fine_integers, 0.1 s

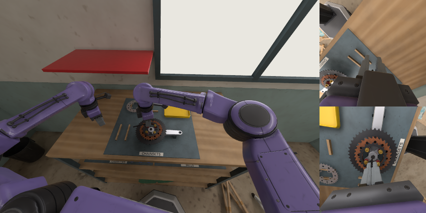R 441 152 123, 0 0 -100, -88 -48 0, 4. L 398 407 122, 0 0 -100, 68 74 0, 22. Base. Head 13 46. Camera 129 18 598, 68 15 -72, 22 -98 0
44149,15171,12326,26987,-16053,-30,421,39780,40654,12248,-11382,-29276,-8,2239,0,0,0,2198,7998

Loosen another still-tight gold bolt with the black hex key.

44866,15249,12509,21319,-23059,-34,0,39755,40633,12237,-11385,-29277,-7,2239,25,0,0,2184,8005
